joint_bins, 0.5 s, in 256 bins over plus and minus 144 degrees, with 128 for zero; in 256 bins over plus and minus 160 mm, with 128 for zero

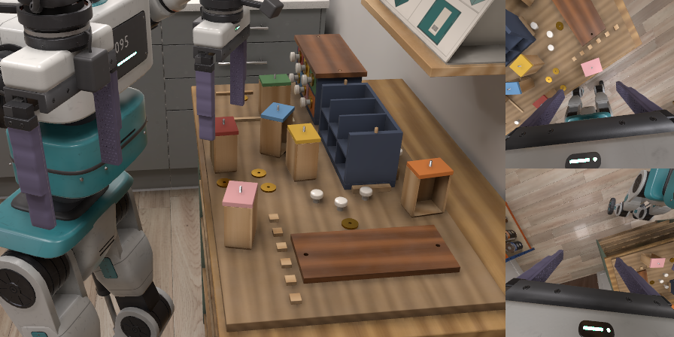R joints 4 135 7 89 136 -100 4, 348 -448 343, 0 0 -100, 0 100 0, 128. L joints 119 2 -85 83 -62 98 -95, 369 -63 256, 0 0 -100, 0 -100 0, 128. Torso joints 389. Base. Camera 723 -958 724, -27 81 -51, 95 33 2

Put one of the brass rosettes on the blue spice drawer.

127 128 128 128 128 128 128 255 128 128 128 128 128 128 128 255 128 129 128 133
